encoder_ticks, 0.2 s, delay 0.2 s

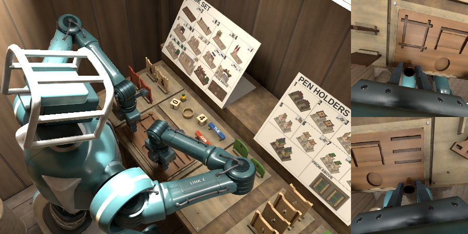R joints 87 27 -103 129 79 -81 -79, 286 -62 58, 0 -1 -100, 5 -100 1, 34. L joints 104 42 -121 133 -96 66 80, 307 147 59, -1 -1 -100, -16 -99 2, 34. Torso joints 370. Base. Camera -95 -573 1191, 40 45 -80, 74 -67 -1
3037,2358,881,3519,2944,1123,1146,34,3234,2530,669,3561,953,2803,2955,34,370,0,0,2048

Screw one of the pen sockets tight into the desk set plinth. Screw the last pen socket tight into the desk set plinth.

3072,2350,847,3522,2953,1157,517,34,3215,2540,689,3562,944,2820,3592,34,370,0,0,2048
